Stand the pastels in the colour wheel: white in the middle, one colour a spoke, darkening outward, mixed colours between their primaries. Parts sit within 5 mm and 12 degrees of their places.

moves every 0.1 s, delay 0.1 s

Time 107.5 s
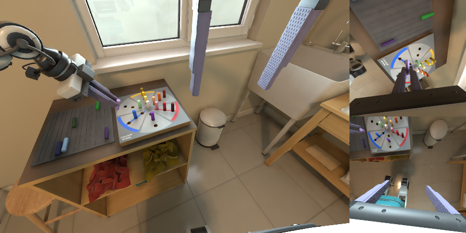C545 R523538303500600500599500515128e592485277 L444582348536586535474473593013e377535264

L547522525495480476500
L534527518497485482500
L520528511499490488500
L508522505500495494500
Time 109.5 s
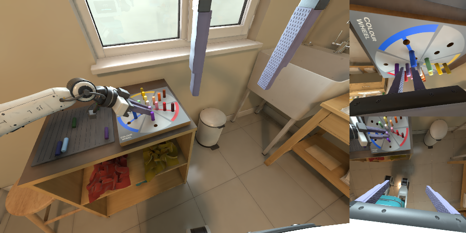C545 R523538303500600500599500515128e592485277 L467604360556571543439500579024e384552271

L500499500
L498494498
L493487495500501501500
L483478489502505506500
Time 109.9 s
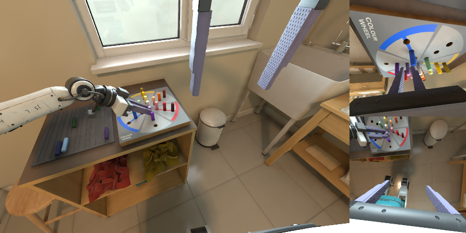C545 R523538303500600500599500515128e592485276 L466602359556571543439500579024e383552270

L471473481503510513500
L457477473506519524500
L445484467508526533500e483472482
L438491463508530538500e484473478
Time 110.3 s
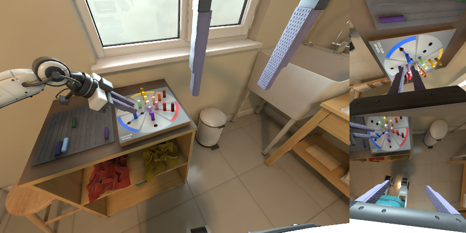C545 R523538303500600500599500515128e592485277 L451592349544581538460479589024e377544265

L436495461509532540500e483478473
L436498461509533541500
L436497461509533542500
L436500461509533542500
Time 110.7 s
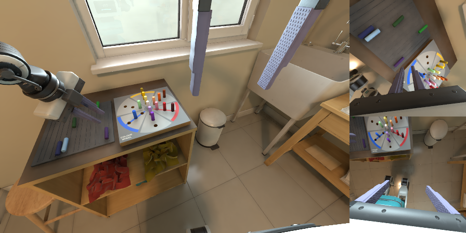C545 R523538303500600500599500515128e592485277 L423590333508592539524460588024e369535252

L438503461509533542500
L442511463508531540500
L449520466507528536500
L463525474506521527500
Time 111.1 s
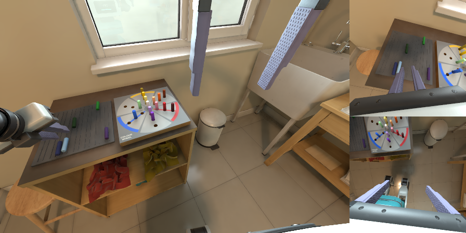C545 R523538303500600500599500515128e592485277 L397593316477580556580483558024e361537228

L477525483504514518500
L489520492502507509500
L497514498500502503500
L500507500
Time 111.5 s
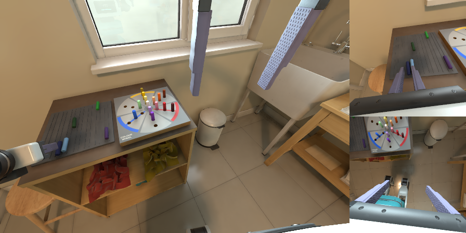C545 R523538303500600500599500515128e592485277 L388602310471570565591500541024e361541209

hold
L500500500
hold
L500500500499500499500
L501502496492499496500
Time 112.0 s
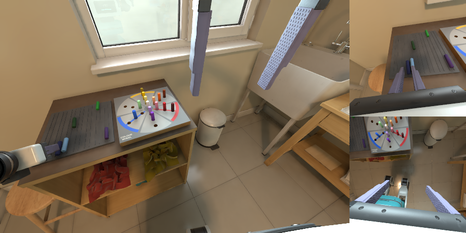C545 R523538303500600500599500515128e592485277 L388604310471571564591500541024e361542210

L503505493484499493500
L504510491478500490500
L504513491475500488500
L503514495476500489500
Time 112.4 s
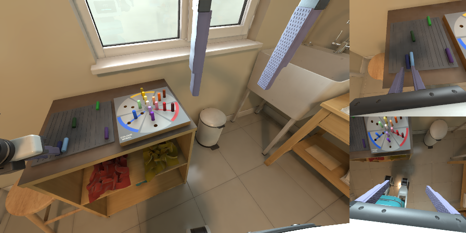C545 R523538303500600500599500515128e592485277 L390607306482590539591500542024e360540217

Re500500500 L502514499480500491500e502494530
L501511500489500495500
L500506500
L499503501
